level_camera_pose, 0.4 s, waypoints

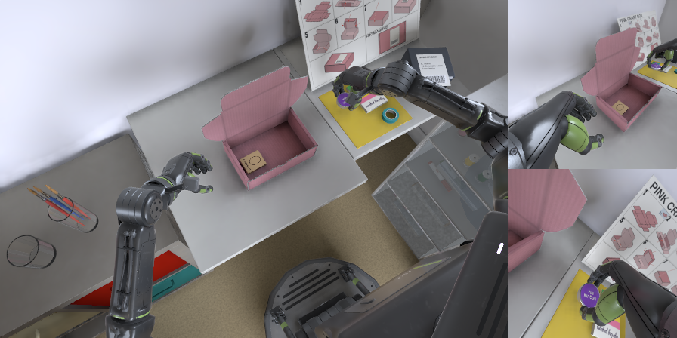R 245 843 565, 1 100 -1, -49 1 87, 43, tips 15 16 124, 24 74 125, 6 74 126, -10 41 58, -21 40 53. L -128 761 292, 49 87 6, 15 -1 -99, 35, tips 15 -22 125, 21 -71 125, 4 -72 125, -13 -72 122, -28 -74 109. Base. Camera 903, -2 92 38, 100 2 0
R561711391501600499451501587043t500500500i500500500m500500500r500500500l500500500 L468690323549587506515499401035t500500500i500500500m500500500r500500500l500500500 B500500500

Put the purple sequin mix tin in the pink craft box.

R549698374501600499451501587029t501517497i499490498m500491498r499502498l500501498 L468690323548587506515499401034t500499499m500499500l500499500
